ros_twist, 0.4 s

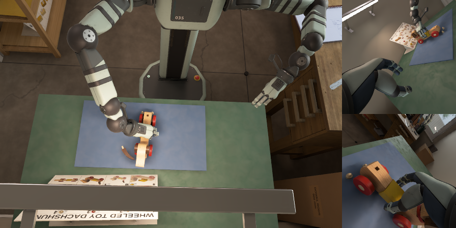R 536 -160 57, -3 -1 -100, 7 100 -2, 58, tips 13 4 105, 20 75 105, 6 74 105, -8 34 55. L 426 287 184, 24 -23 -94, -72 61 -33, 42, tips 13 -12 105, 20 -67 105, 6 -66 105, -8 -34 56. Base. Camera 793 -115 1065, -32 6 -95, -1 100 6

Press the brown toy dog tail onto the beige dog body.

right_twist: {linear: {x: -0.008, y: -0.013, z: 0.080}, angular: {x: 0.04, y: -0.07, z: 0.24}}
right_gripper: {position: 0.058}
right_thumb: {thumb_x: 0.000, thumb_y: 0.000, thumb_z: 0.000}
right_index: {index_x: 0.000, index_y: 0.000, index_z: 0.000}
right_middle: {middle_x: 0.000, middle_y: 0.000, middle_z: 0.000}
right_ring: {ring_x: 0.000, ring_y: 0.000, ring_z: 0.000}
left_twist: {linear: {x: 0.000, y: 0.000, z: 0.000}, angular: {x: 0.00, y: 0.00, z: 0.00}}
left_gripper: {position: 0.042}
left_thumb: {thumb_x: 0.000, thumb_y: 0.000, thumb_z: 0.000}
left_index: {index_x: 0.000, index_y: 0.000, index_z: 0.000}
left_middle: {middle_x: 0.000, middle_y: 0.000, middle_z: 0.000}
left_ring: {ring_x: 0.000, ring_y: 0.000, ring_z: 0.000}
cmd_vel: {linear: {x: 0.000, y: 0.000}, angular: {z: 0.000}}
